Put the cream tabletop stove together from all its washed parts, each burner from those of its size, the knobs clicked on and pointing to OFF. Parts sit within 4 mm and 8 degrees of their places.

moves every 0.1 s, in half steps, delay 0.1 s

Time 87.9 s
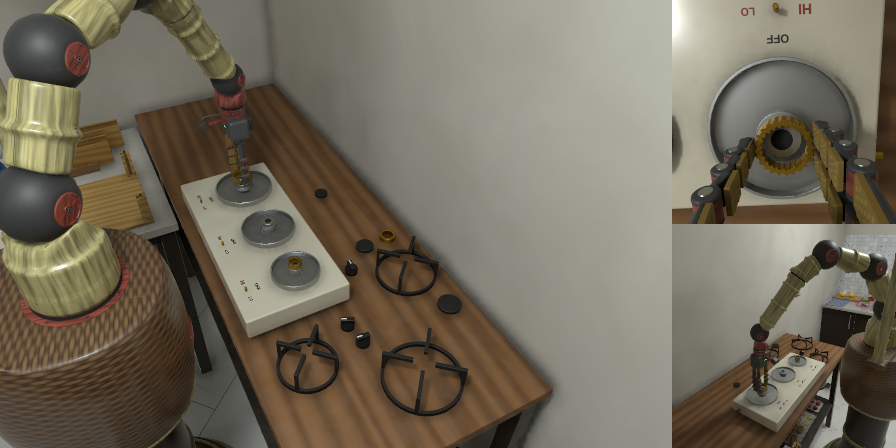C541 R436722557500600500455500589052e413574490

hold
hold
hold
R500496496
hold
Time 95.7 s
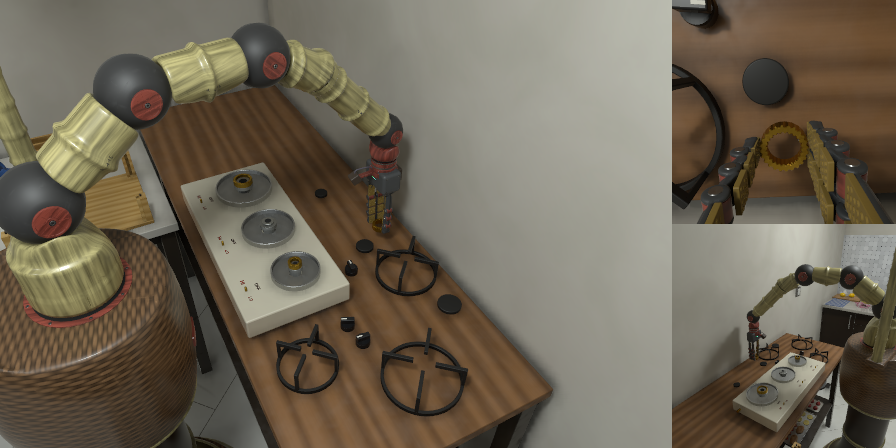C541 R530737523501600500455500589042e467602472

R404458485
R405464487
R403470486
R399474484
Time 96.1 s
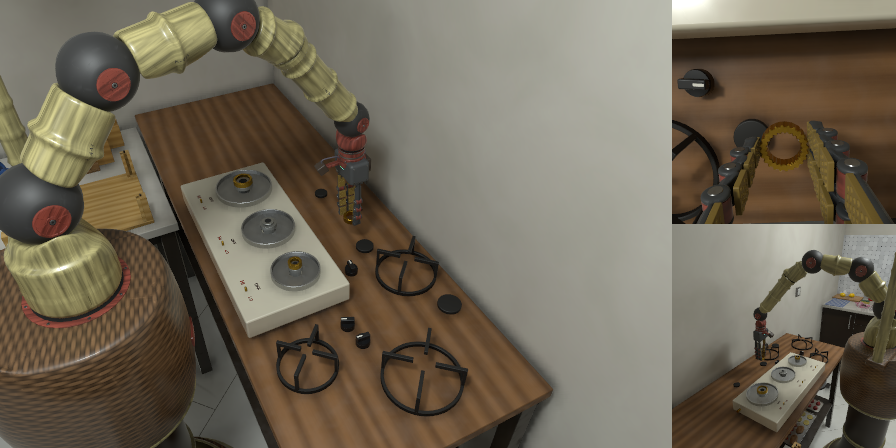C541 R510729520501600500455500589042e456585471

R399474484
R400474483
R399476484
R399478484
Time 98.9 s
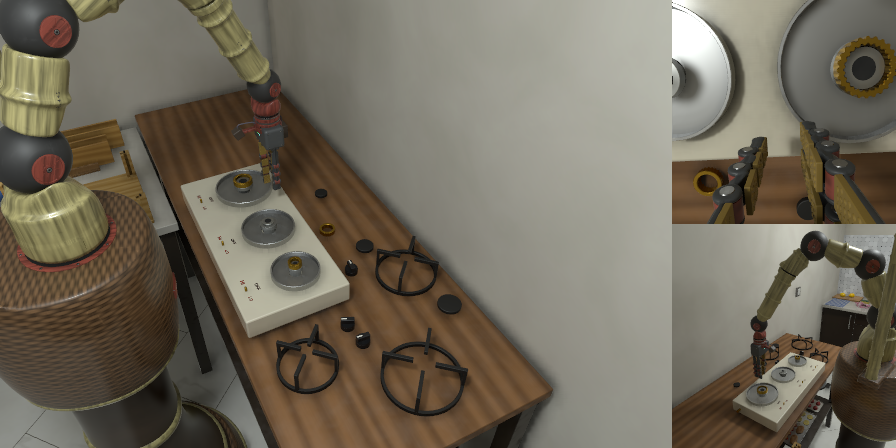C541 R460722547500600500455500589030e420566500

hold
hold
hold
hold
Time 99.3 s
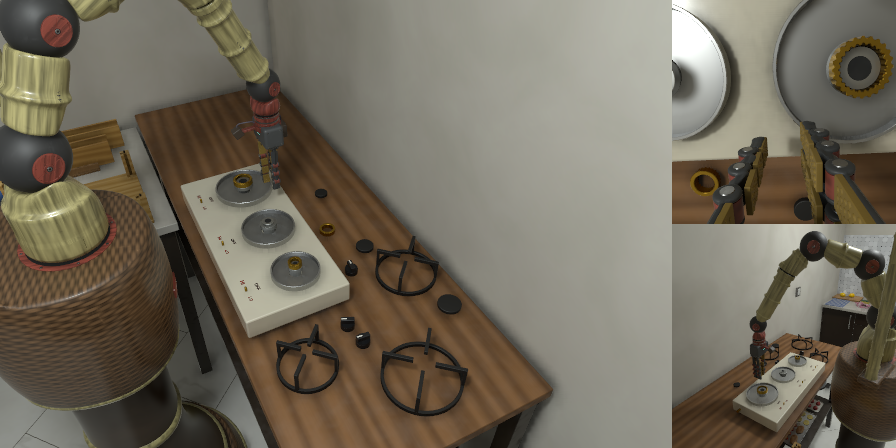C541 R459722548500600500455500589030e420567501

hold
R516498488504484502528
R535500480506464501500
R549500472508448502500
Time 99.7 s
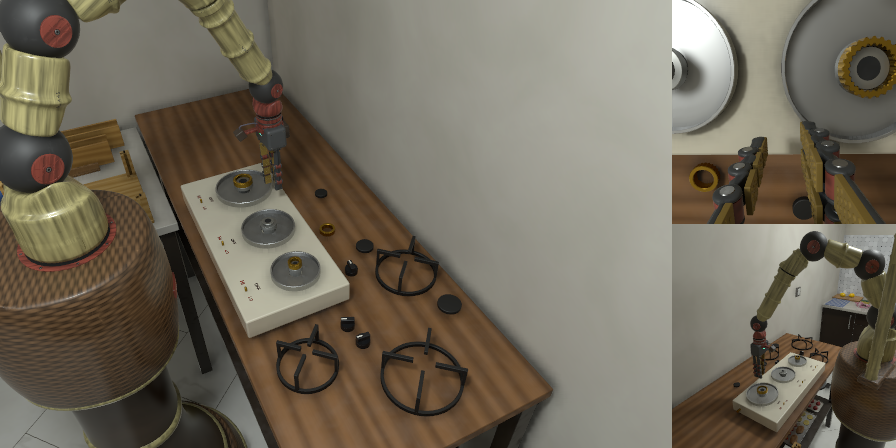C541 R462722547499600501448498585030e421567500

R553500469511438501500
R553500469513434500500
R547500471513432500500
R546500473514432499500
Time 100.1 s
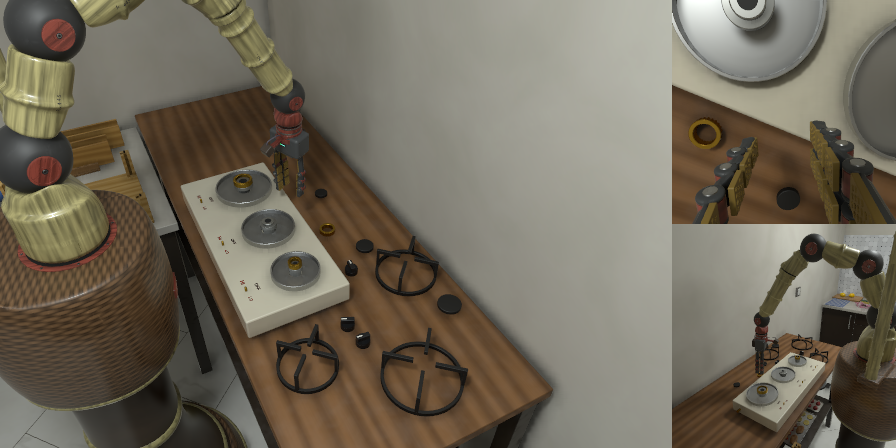C541 R473723541496600509416492553052e428568494

R545502475515432497500
R546502473516432495500
R547502471517434493500
R550508470518434492500
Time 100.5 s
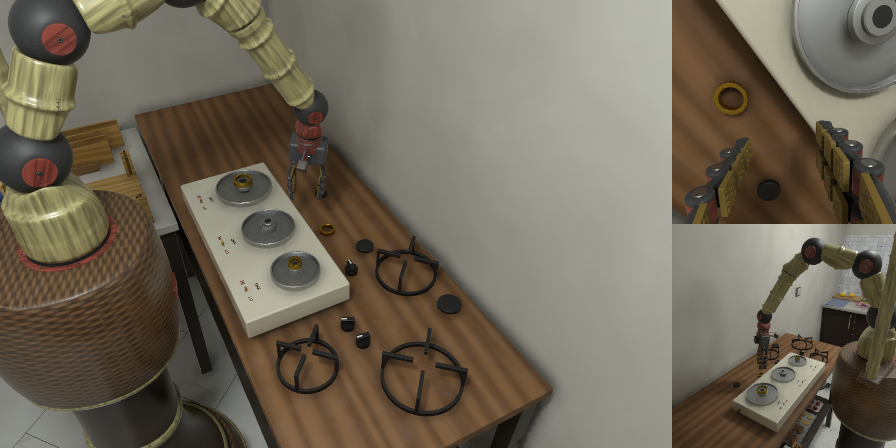C541 R484724535491598517401490504058e435572488

R552514471516436491500
R549528472514446491500
R542540477511458492500
R522556485507476495500
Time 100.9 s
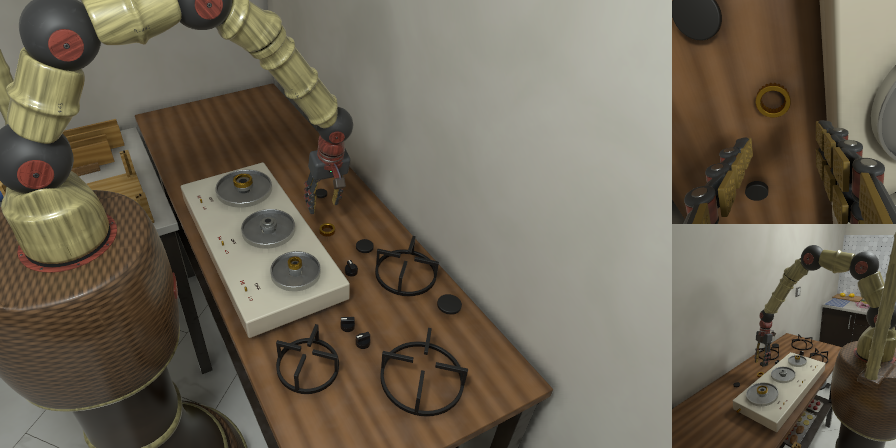C541 R495729530487596523408497461058e443579482

R506562494
R496552495
R496532498
R499514497
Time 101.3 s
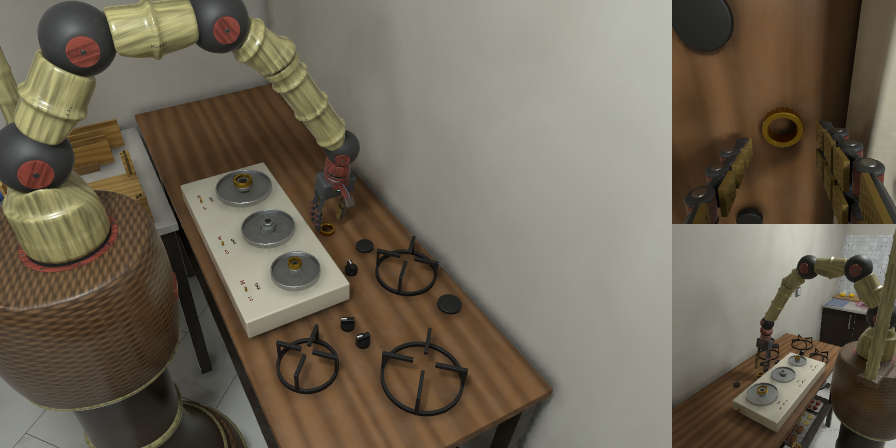C541 R497742529487596525411499455058e449590482

hold
hold
hold
R498506499
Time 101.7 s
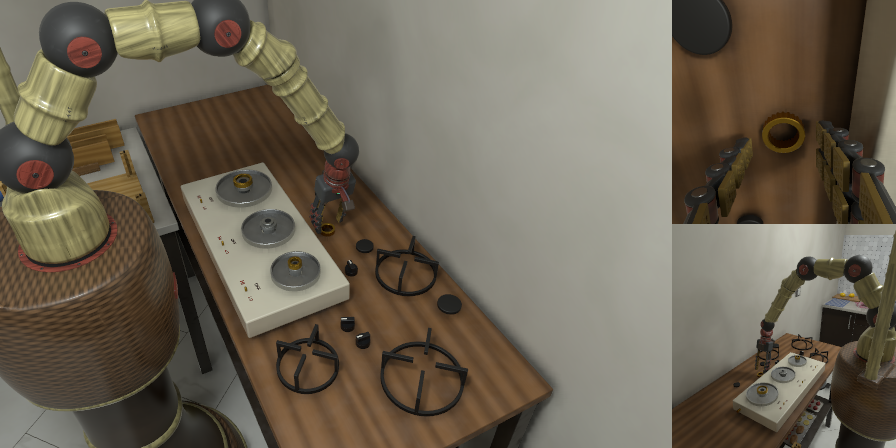C541 R497743528487596525411500455058e450592483

R499518497
R497522496
R499518497
R499512497
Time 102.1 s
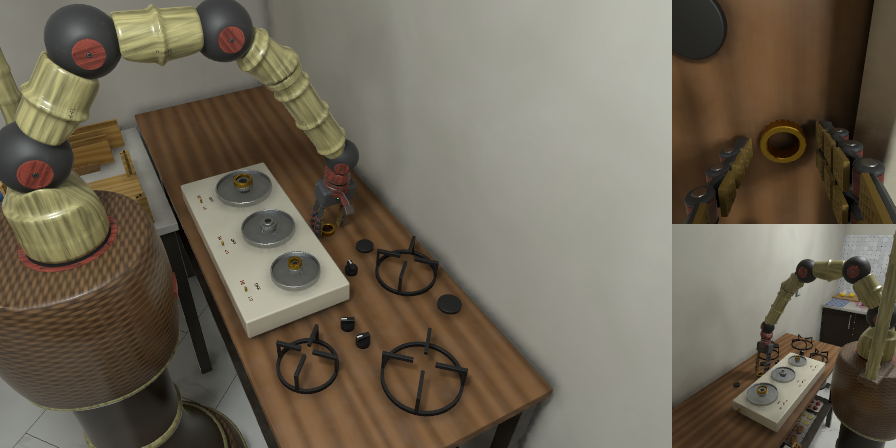C541 R497747528487596524411499455058e451594483

R499506497501500498472
R497502496
hold
hold
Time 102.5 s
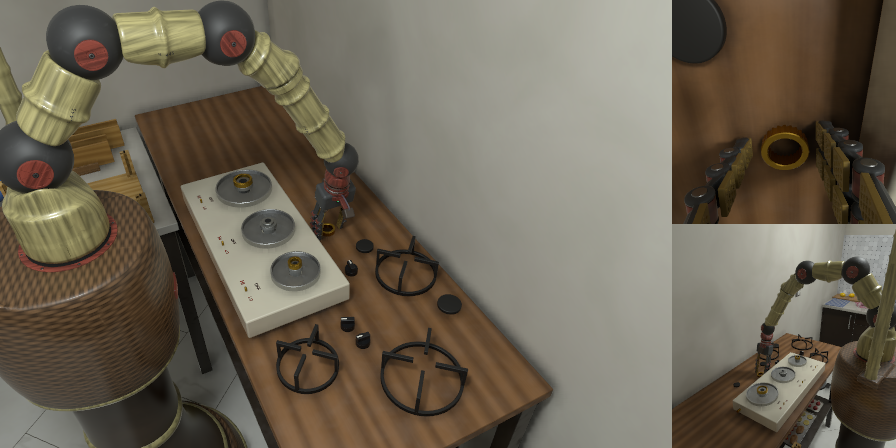C541 R497749528488596525411500455058e451596483

hold
hold
hold
hold
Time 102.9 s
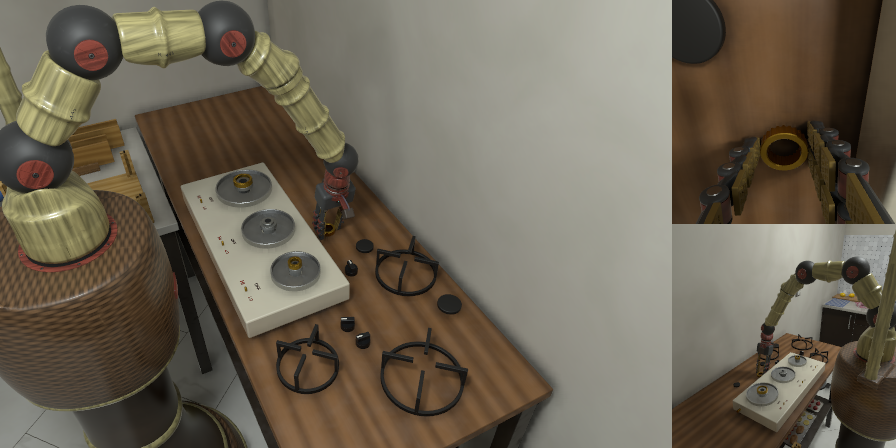C541 R497749528488596525411500455043e451596483

hold
hold
hold
R499490497
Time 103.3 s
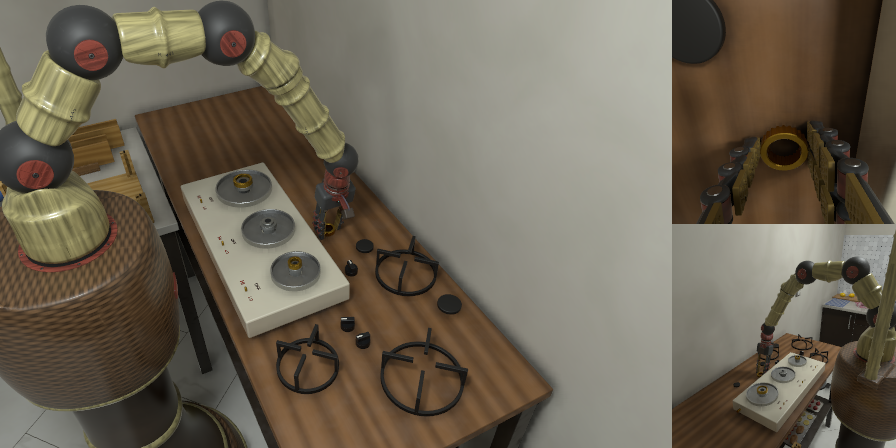C541 R497749528488596525411500455043e451596483

R498482499
R499472502496500498500
R498464504490498493500
R500458509483496486500
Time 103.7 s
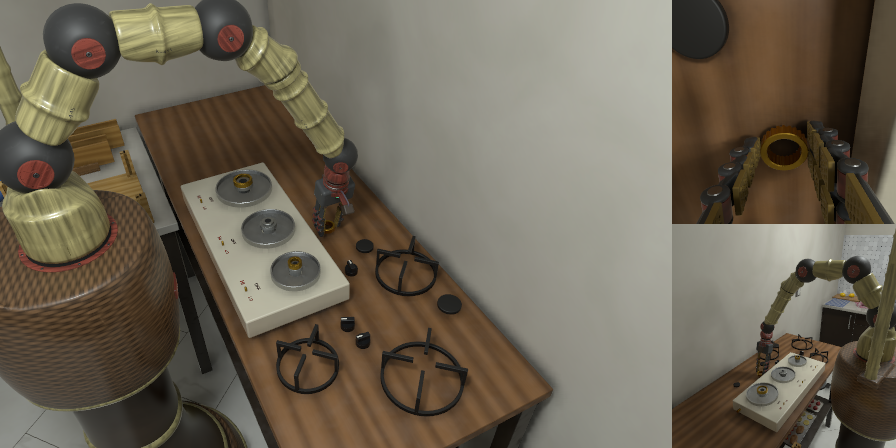C541 R497746529489597523411501455042e450594483

R497460514474496481500
R498464521465496477500
R498470524461496472500
R499474527457494470500
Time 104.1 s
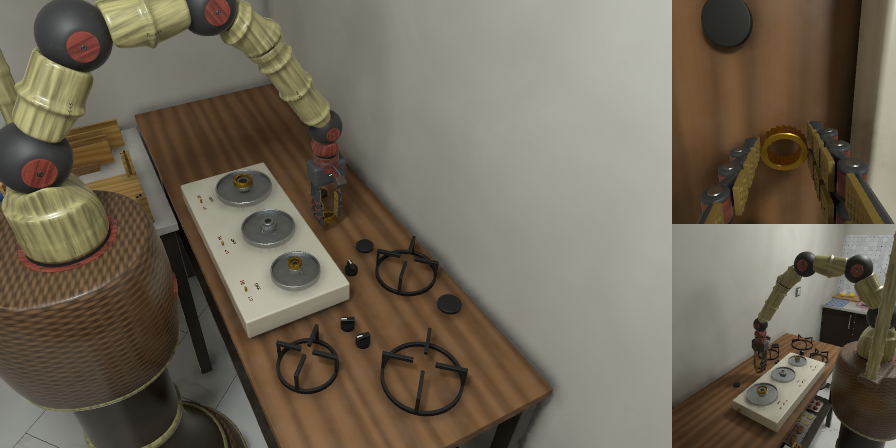C541 R497738532503600502413504452042e443586492

R501478528457494470500
R503484529456496467500
R503488529456496467500
R503494529455494469500
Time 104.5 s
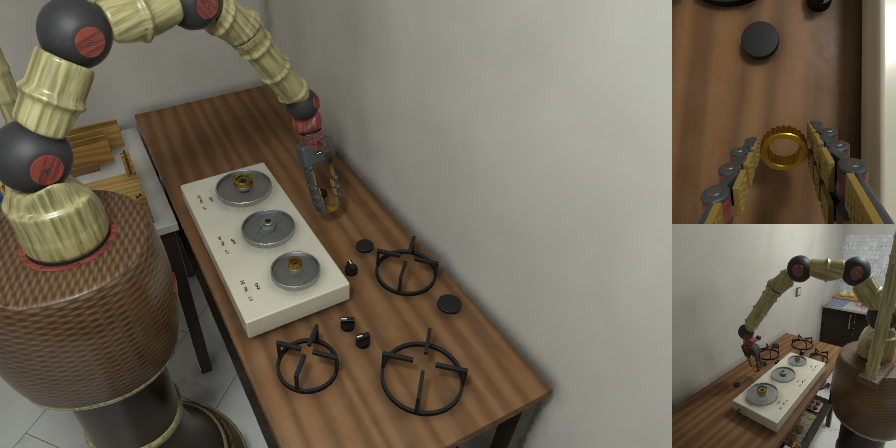C541 R497735539525592471416507447042e434589506

R503498529454494471500
R503502529454496471500
R501508528455496469500
R500514525455496469500
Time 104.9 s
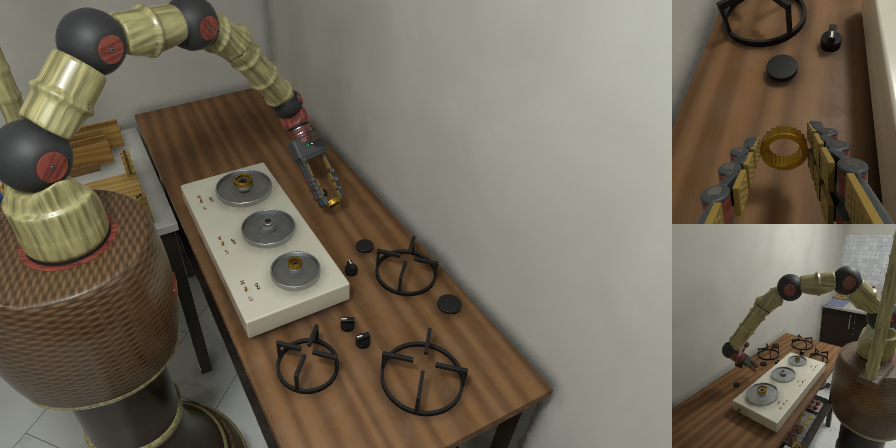C541 R498735546544571445419505442042e427606522

R500518521456496472500
R500520516459496476500
R500524513462496477500
R498526508471498482500
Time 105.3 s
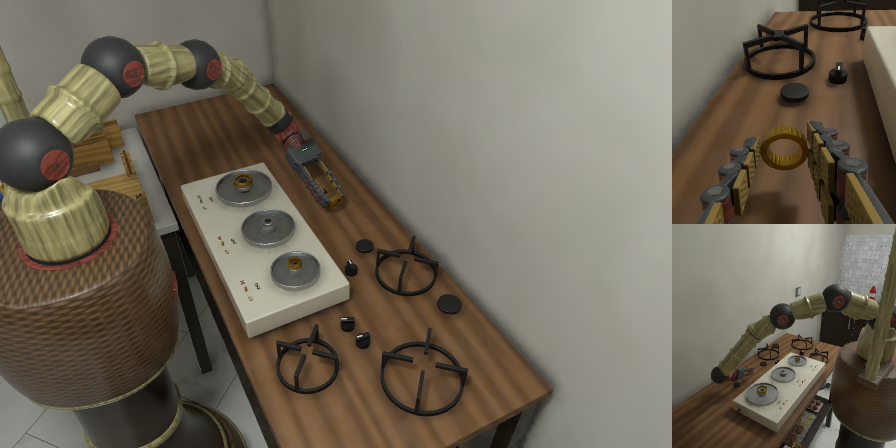C541 R498740551555541428420501440042e423634533

R496524503482498488500
R498516499490498493500e489584492
R497508496e493556492
R497502494e497536496
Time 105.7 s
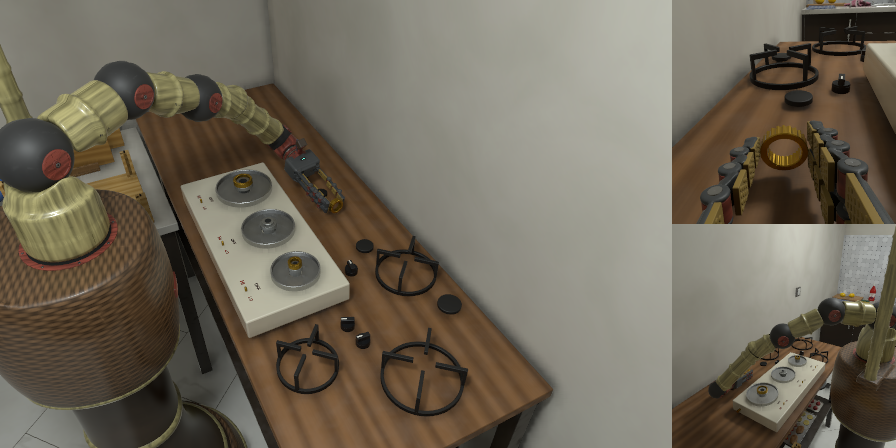C541 R498745552559528424421500439042e420655535

Re501524503
hold
hold
hold
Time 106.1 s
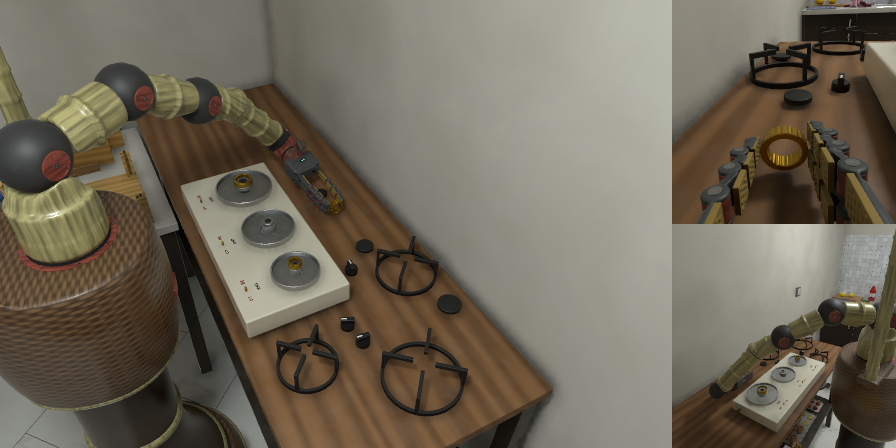C541 R498745552559528424421500439042e419656534

hold
hold
R497494496
hold
R497494496
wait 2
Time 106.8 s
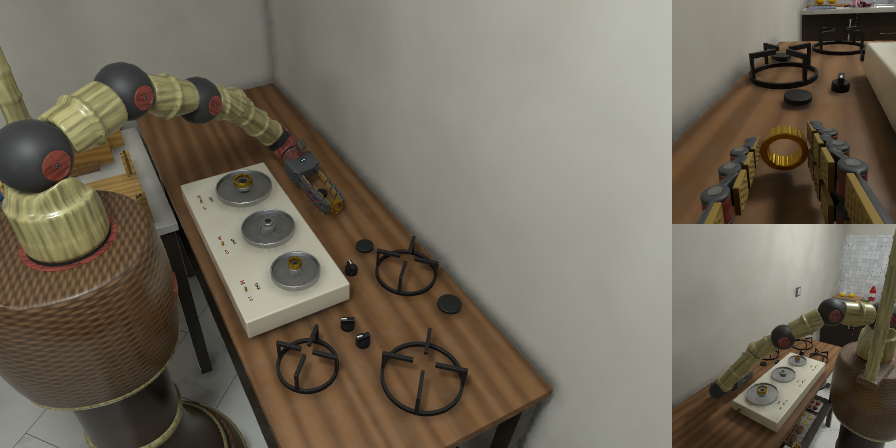C541 R498745552559528424421500439042e419656534

R497496496
R497500496
R497502496
R499504497
R499502497
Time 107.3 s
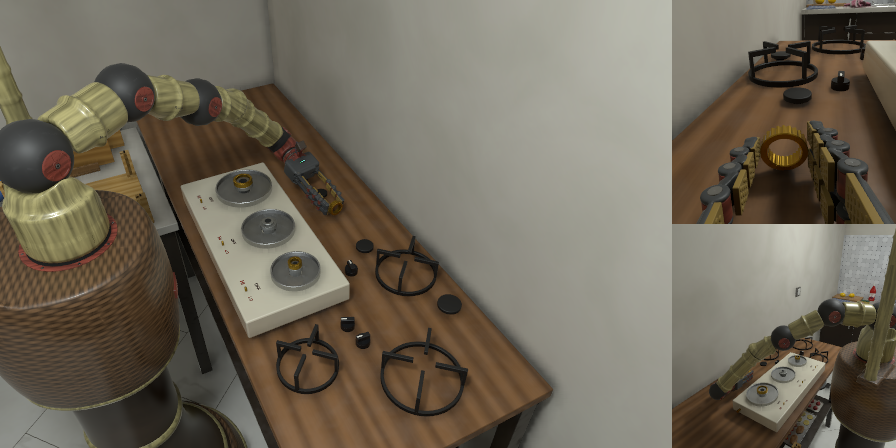C541 R498746552559528424421500439042e419657534

R498502495
R498500495
R497500496
R497498496
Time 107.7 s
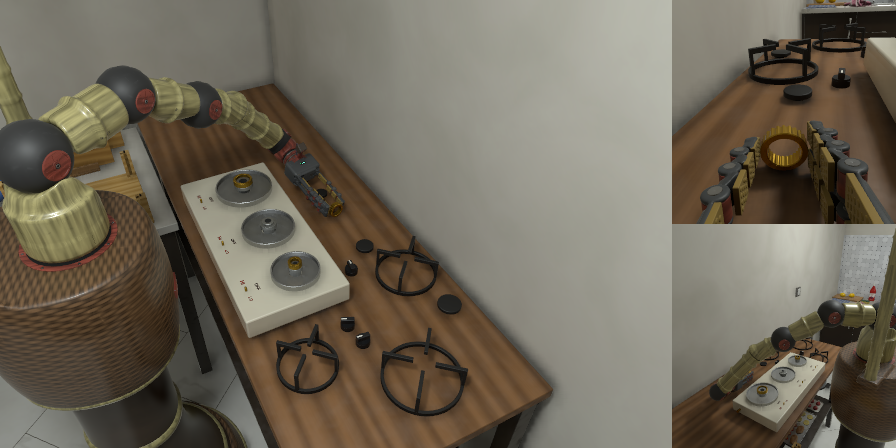C541 R498748552559528424421500439042e419659534

R497498496
R497500496
R497494496
hold
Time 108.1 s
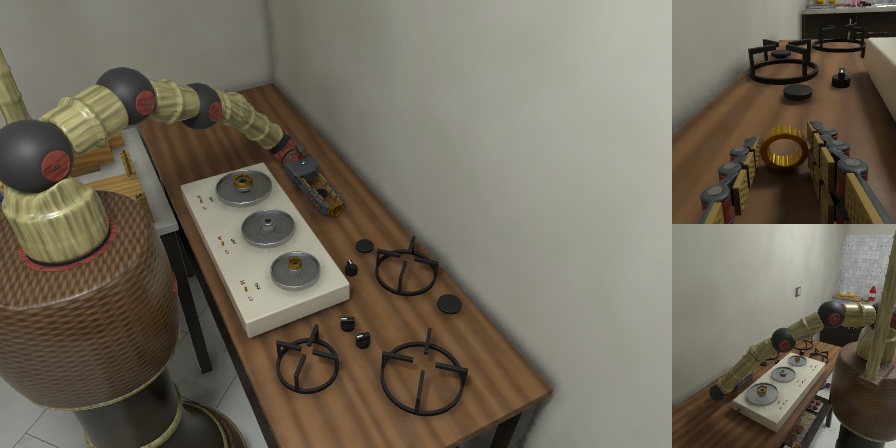C541 R498748552559527424421500439042e419660534

hold
hold
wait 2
R497496496500500500515
hold
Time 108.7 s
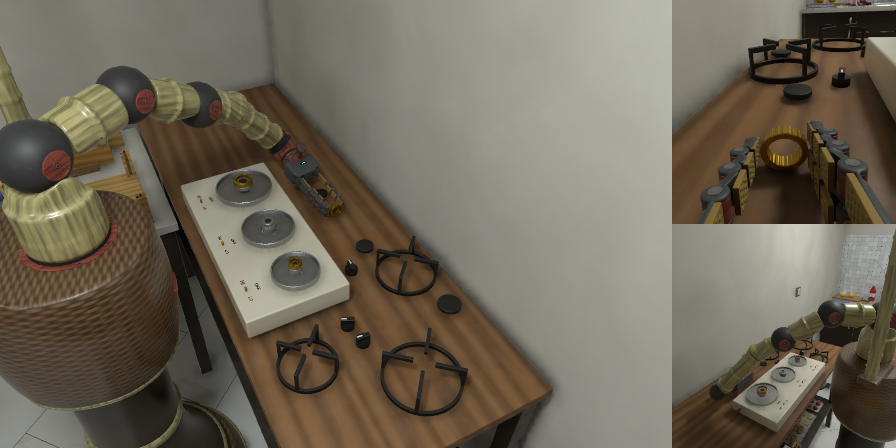C541 R498748552559528424421500439042e419659534

hold
hold
hold
hold
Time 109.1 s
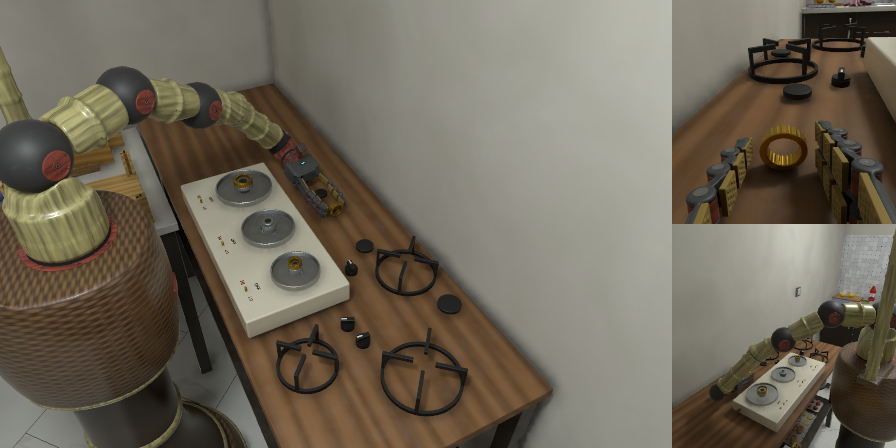C541 R498748552559528424421500439058e419659534

R499494497
R499490497
R496486498
R494480499503500499500
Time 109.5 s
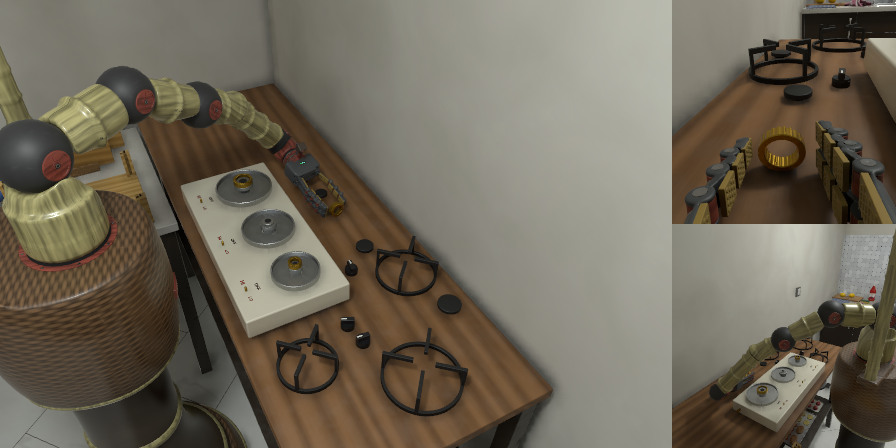C541 R498747552559528424421500439058e419659534

R494472499505502498500
R496462500511504497500
R496458500521506495500
R496456498533510493500
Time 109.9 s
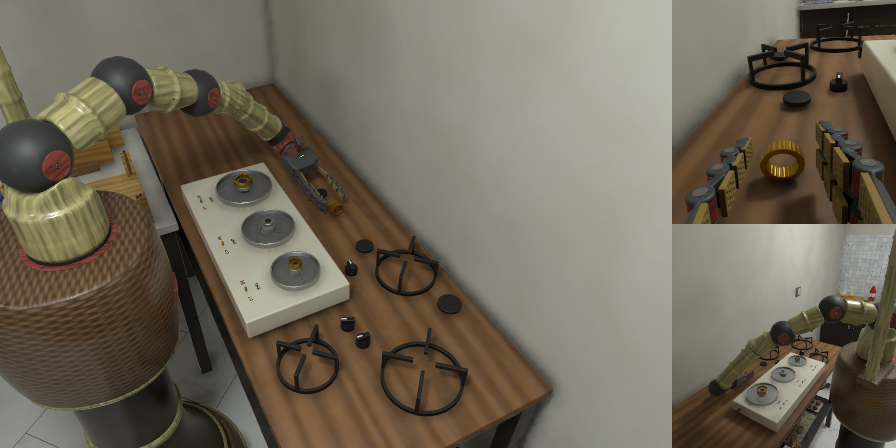C541 R498742553558531425420505440058e419652535

R497456496543516491500
R500458496555524491500
R502460492565532489500
R506462489571540490500
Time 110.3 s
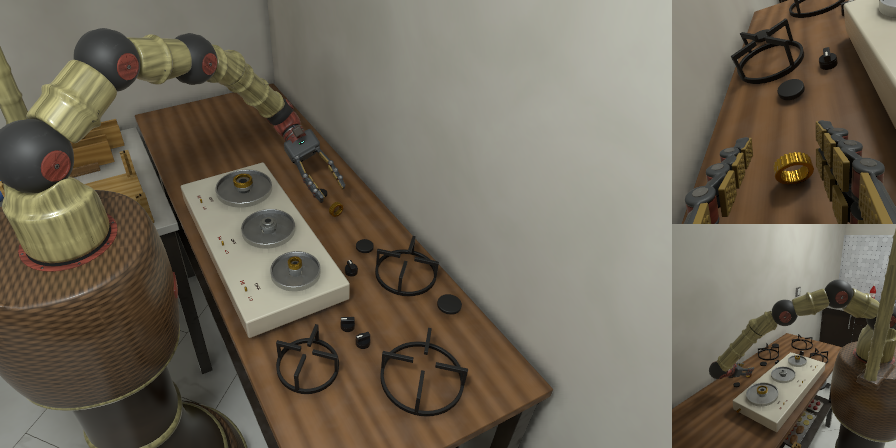C541 R498734553552553433414530458058e421629532

R505468487572546493500
R507472488567550498500
R507474488565554501500
R508478486562560506500
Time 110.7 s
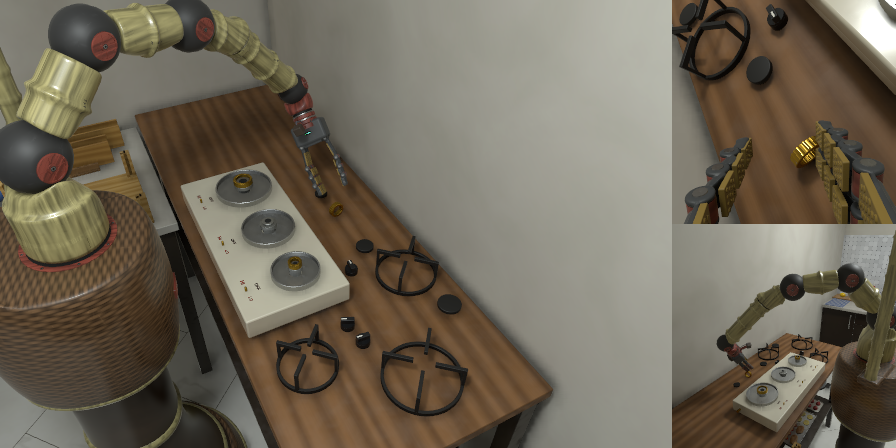C541 R499728551535581453411544509058e426605520

R509482484558562511500
R511488483553564515500
R512490482551568519500
R510496481548568526500
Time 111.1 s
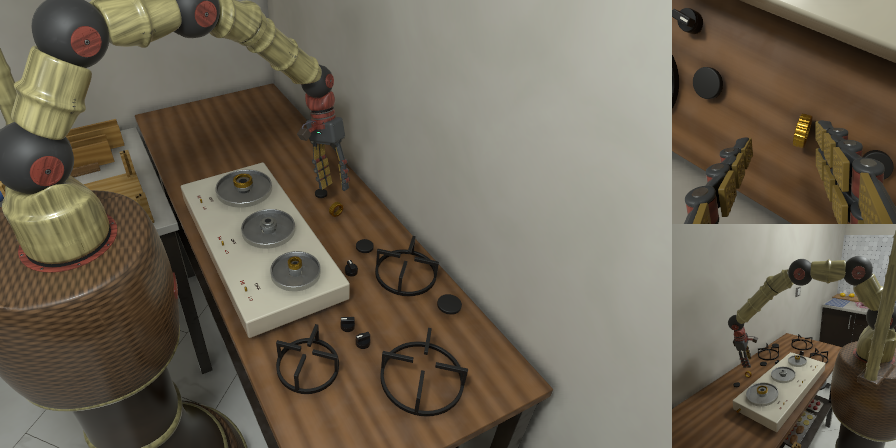C541 R502725548512597481426522564058e433592505

R510498481543568530500
R511502483537568536500
R509508484535568541500
R509512484530566546500
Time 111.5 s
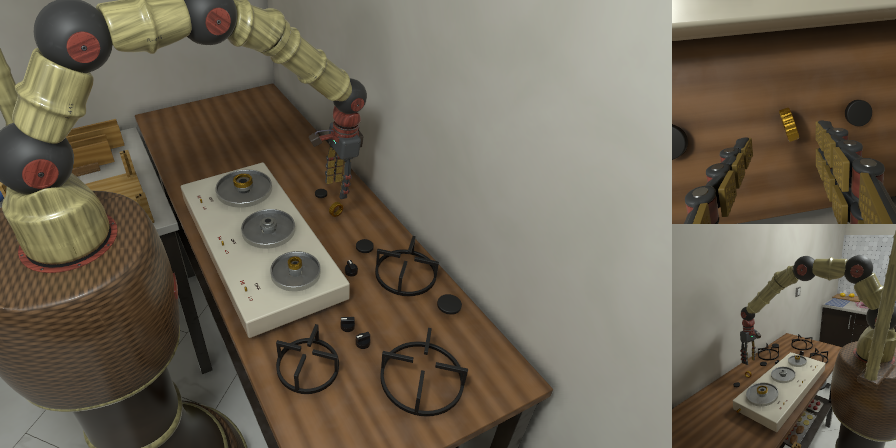C541 R505725544487599511468485593058e443590492

R509514484527564551500
R508518486523562555500
R503524486520558561500
R503526490516554563500
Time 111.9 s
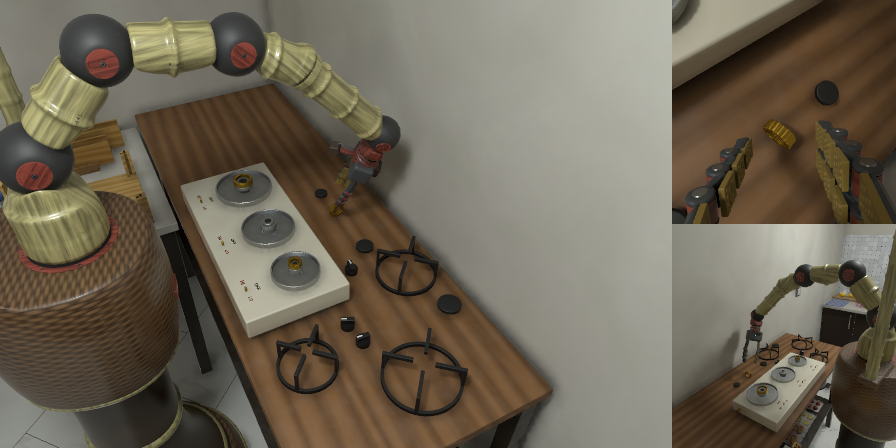C541 R507729542464584540524467591058e456601482

R502528492512550566500
R498530495510540562500
R496532495508532557500
R492532498507524547500
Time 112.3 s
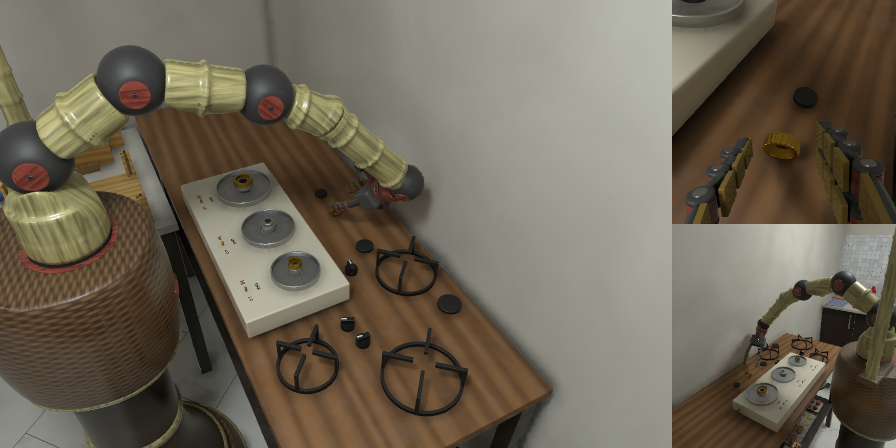C541 R508736540448560561565482574058e467621474

R491532500505518537500
R490528501502510526500
R492524502501506514500
R495514502502504505500e495552497
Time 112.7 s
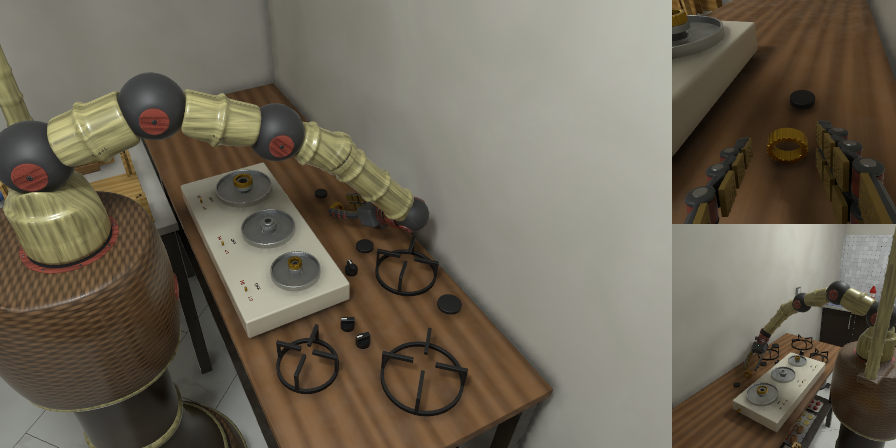C541 R507743541442545568576499565058e471639471

R494506499e494538499
R496500498500500500500
hold
hold
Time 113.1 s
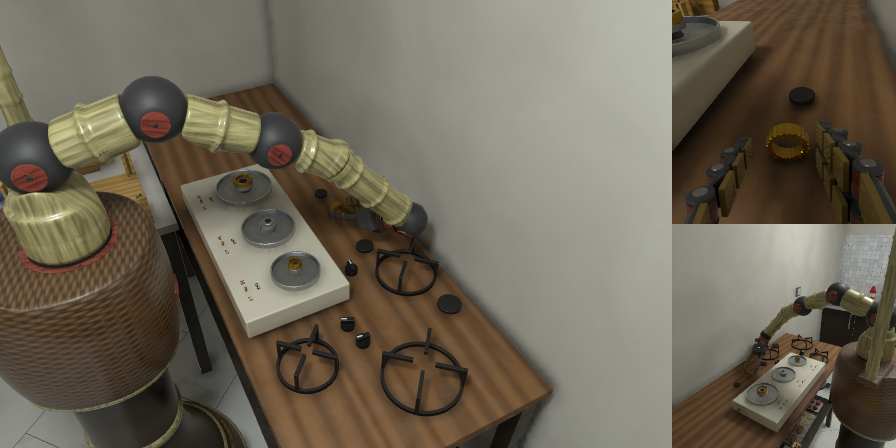C541 R507745541442544569576500565058e471644471

hold
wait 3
R496498498
hold
R496496498
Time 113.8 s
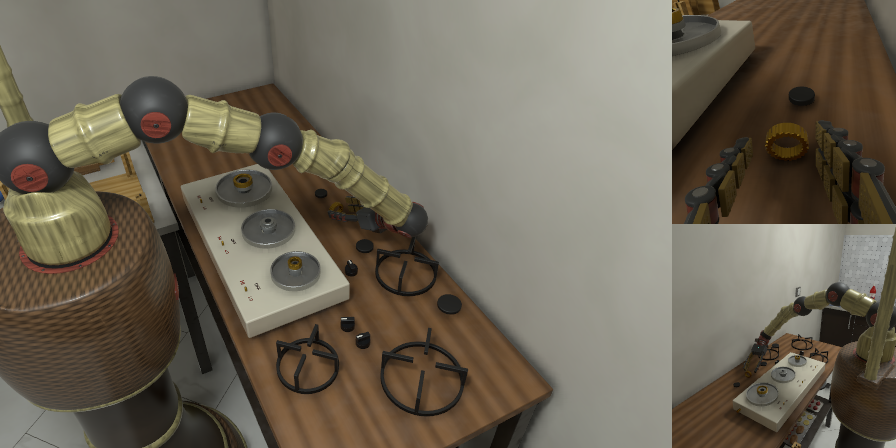C541 R507745541442544569576500565058e471644471

hold
hold
R494500503500502500500
R490504510500504500500
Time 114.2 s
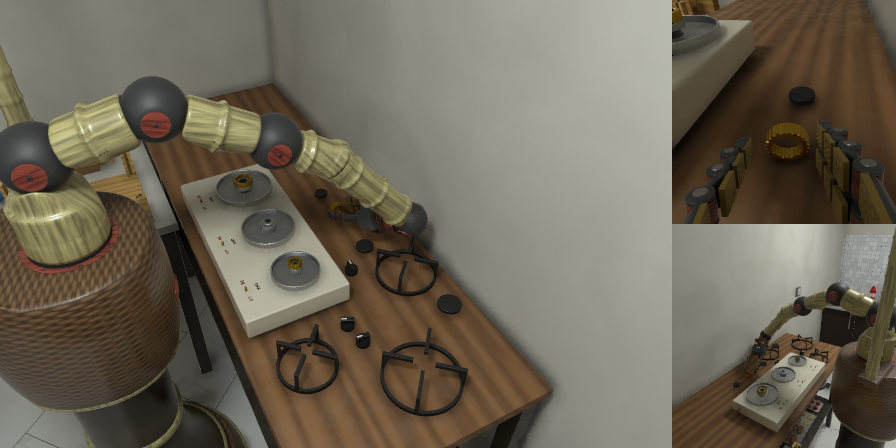C541 R507745541442544569576500565058e470644471

R487506511500504500500
R488502509500504500500
R492500507501504498500
R495500504501502498472
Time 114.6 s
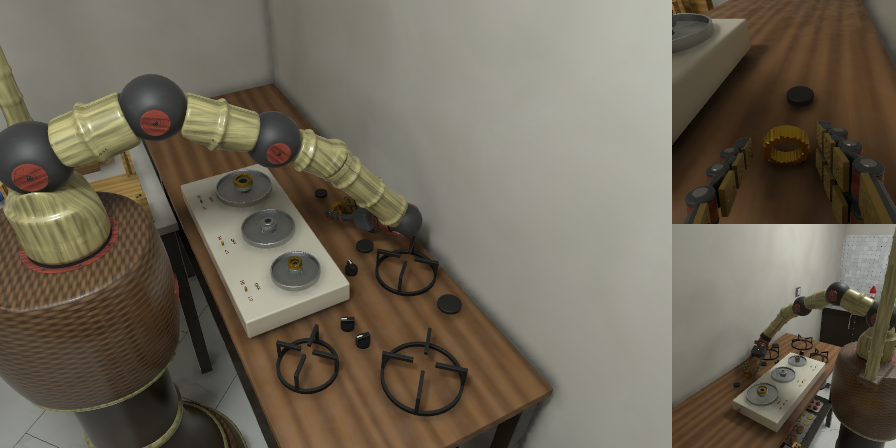C541 R505747544444544570578500562058e470644472

R496498500
hold
hold
hold
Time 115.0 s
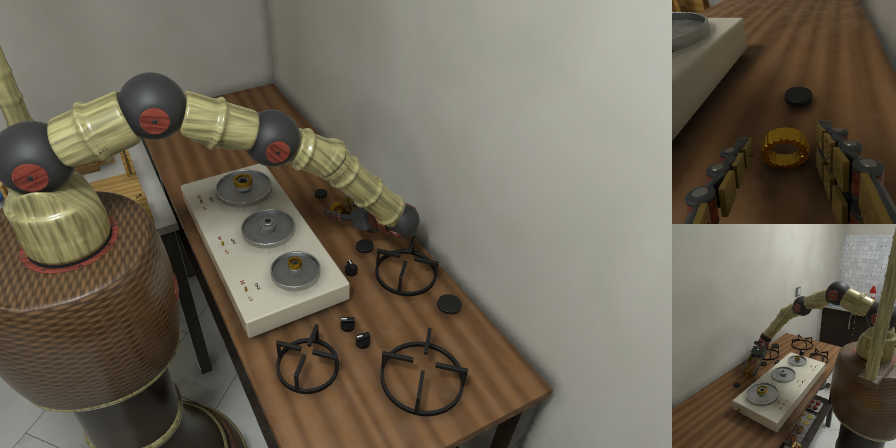C541 R504747545445544571579499562057e469644473

hold
hold
hold
hold
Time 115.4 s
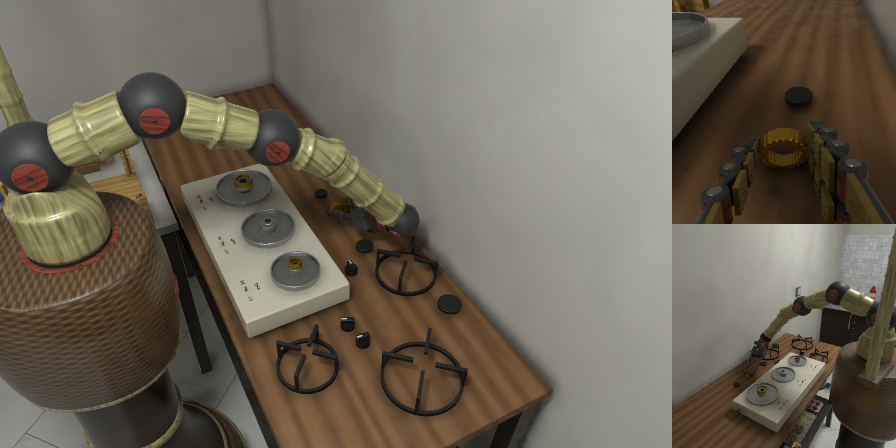C541 R504747545445544571579500562043e469644473

hold
R498494499
R496482498
R495466497498500499500
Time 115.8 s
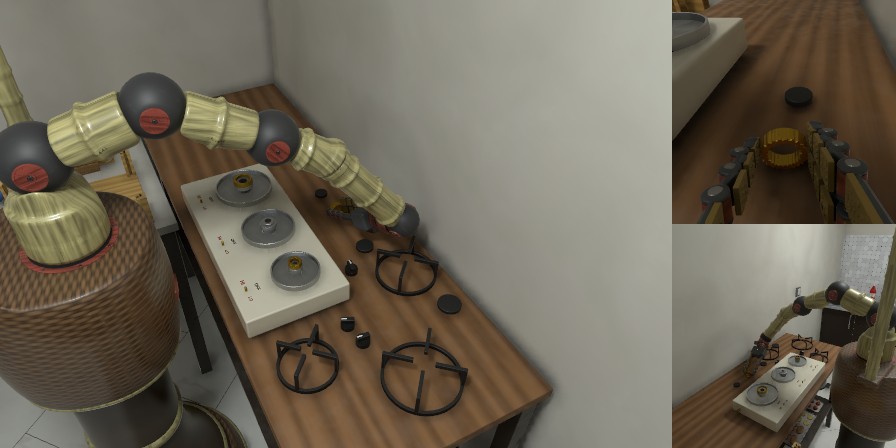C541 R504747545445544571579500562042e469644473

R492442494495500493500
R486424488490500485500
R477418483484498480500
R467422480479496475500
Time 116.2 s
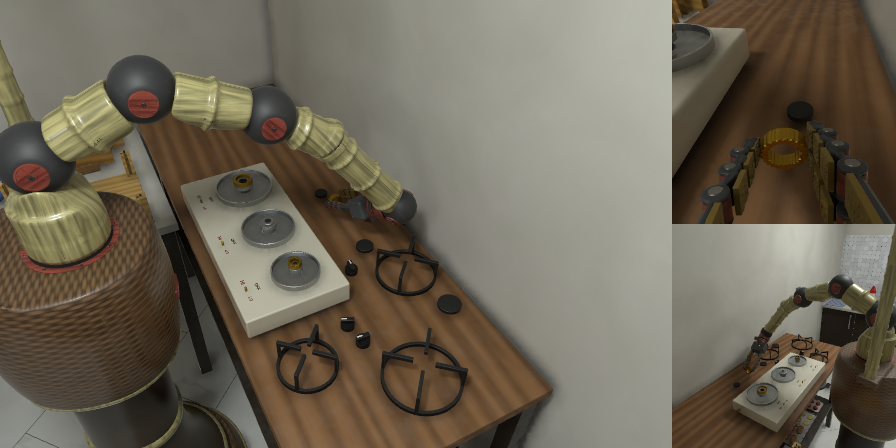C541 R503737544448550569579498561042e467627473

R462432477477494472500
R460442474473494470500
R454448471472494467500
R446452464469492465500
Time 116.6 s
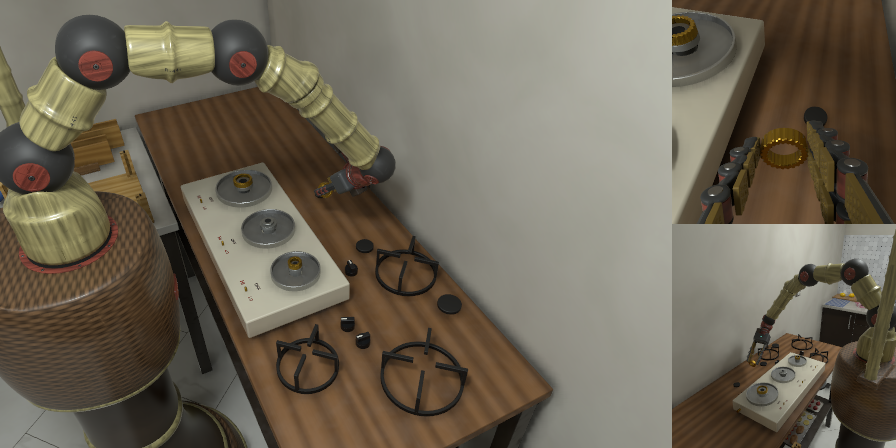C541 R496723540460570558577492563042e455597474

R439456461465492463500
R436464459464492462500
R434472458464490462500
R434482458464490465500
